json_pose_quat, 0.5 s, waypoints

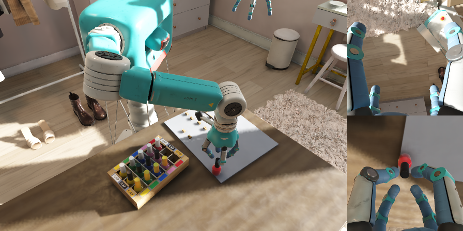R 490 -434 99, 0 0 -100, 94 33 0, 28, tips 0 -21 123, 21 0 123, 0 21 123, -21 0 123. L 476 194 302, 0 0 -100, 0 -100 0, 126, tips 0 73 123, 73 0 123, 0 -73 123, -73 0 123. Base. Camera 518 -907 692, -25 69 -68, 94 33 -1
{"right": {"position": [0.490, -0.434, 0.099], "rotation": [0.002, 0.577, 0.817, 0.001], "gripper": 0.028, "thumb": [0.000, -0.021, 0.123], "index": [0.021, 0.000, 0.123], "middle": [0.000, 0.021, 0.123], "ring": [-0.021, 0.000, 0.123]}, "left": {"position": [0.476, 0.194, 0.302], "rotation": [0.000, -1.000, 0.000, 0.001], "gripper": 0.126, "thumb": [0.000, 0.073, 0.123], "index": [0.073, 0.000, 0.123], "middle": [0.000, -0.073, 0.123], "ring": [-0.073, 0.000, 0.123]}, "base": [0.000, 0.000, 0.000]}

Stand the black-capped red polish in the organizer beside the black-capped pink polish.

{"right": {"position": [0.490, -0.435, 0.072], "rotation": [0.001, 0.577, 0.817, -0.002], "thumb": [0.000, -0.020, 0.123], "middle": [0.000, 0.022, 0.123]}}
